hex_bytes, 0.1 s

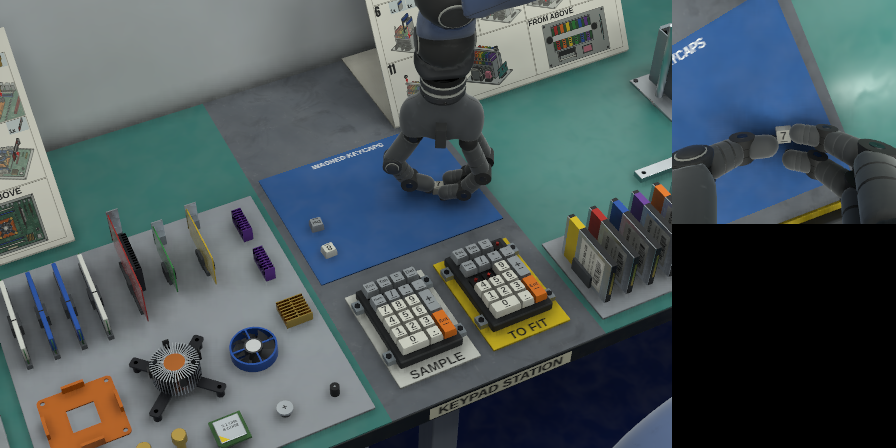R 107 1104 1140, 0 100 0, 100 0 -9, 7, tips 0 -18 158, 15 15 160, -15 9 159. Camera 1964, -2 72 70, 100 3 0

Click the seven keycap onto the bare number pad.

7FF7FF7F3800800800FF28007F47FA8008187FE800800800
